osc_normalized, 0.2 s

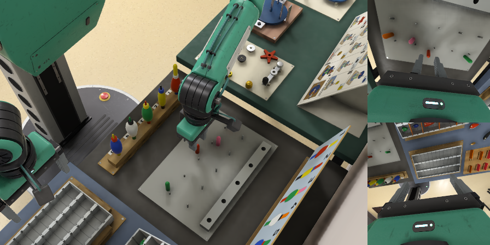R 452 -344 1063, 0 0 -100, 0 -100 0, 110. L 539 24 822, 0 0 -100, 0 -100 0, 30. Base. Camera 858 -423 1797, -33 41 -85, 79 61 -2

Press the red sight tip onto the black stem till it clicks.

[0.000, 0.000, 0.000, 0.000, 0.000, 0.000, -1.00, 0.001, -0.001, -0.079, 0.000, 0.000, 0.000, 0.46, 0.000, 0.000, 0.000]
